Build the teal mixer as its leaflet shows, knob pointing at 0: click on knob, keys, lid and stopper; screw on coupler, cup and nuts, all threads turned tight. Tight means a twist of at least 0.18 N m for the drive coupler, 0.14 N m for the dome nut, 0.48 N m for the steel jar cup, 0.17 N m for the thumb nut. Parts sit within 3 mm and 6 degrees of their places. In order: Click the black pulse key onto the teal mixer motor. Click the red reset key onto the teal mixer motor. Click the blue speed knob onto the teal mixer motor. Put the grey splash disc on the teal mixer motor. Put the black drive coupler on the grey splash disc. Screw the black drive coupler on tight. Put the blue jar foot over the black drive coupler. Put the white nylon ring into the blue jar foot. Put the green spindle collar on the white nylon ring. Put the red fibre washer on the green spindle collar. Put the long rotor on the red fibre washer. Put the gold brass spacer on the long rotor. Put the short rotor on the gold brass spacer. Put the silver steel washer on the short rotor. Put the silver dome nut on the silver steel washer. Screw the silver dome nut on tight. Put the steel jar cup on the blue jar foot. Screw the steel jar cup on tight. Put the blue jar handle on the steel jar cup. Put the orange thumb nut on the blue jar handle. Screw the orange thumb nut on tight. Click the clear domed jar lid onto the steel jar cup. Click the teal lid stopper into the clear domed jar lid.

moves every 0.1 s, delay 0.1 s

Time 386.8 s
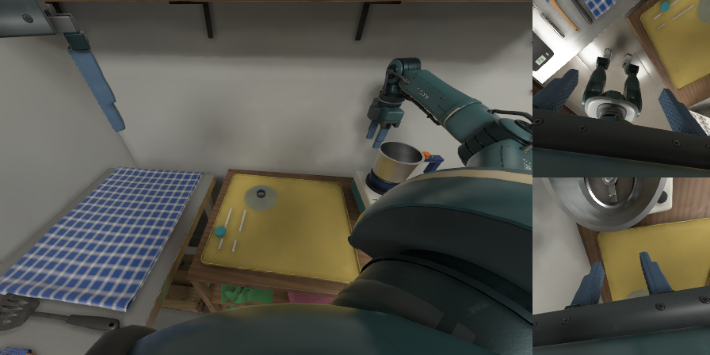C542 R587591393500600499501499400049e599548320 L446526291500600500582500558110e405483229 E465542

R445520501500476501500
R444520501500475501500
R444520500500475500500
R444520500500475500500
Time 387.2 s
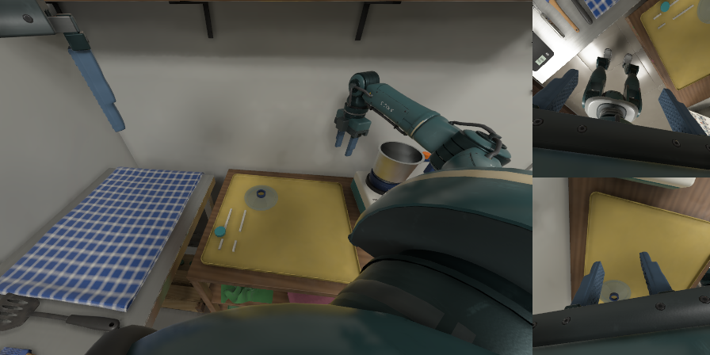C542 R563600393500600499537499407049e592556325 L446526291500600500582500558110e405483228 E465542

R444521501500475500500
R444521501500475501500
R444520501500475501500
R444521501501475500500
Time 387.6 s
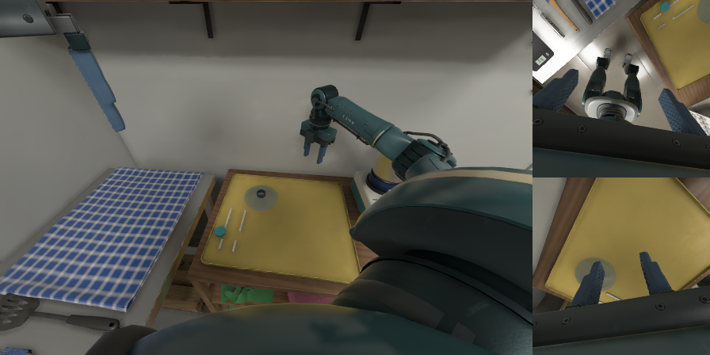C542 R538609393500600499570499428049e579564331 L446526291500600500582500558110e405483228 E465542

R444522501501475500500
R445525501500475501500
R448528501500475501500
R452534500500475500500
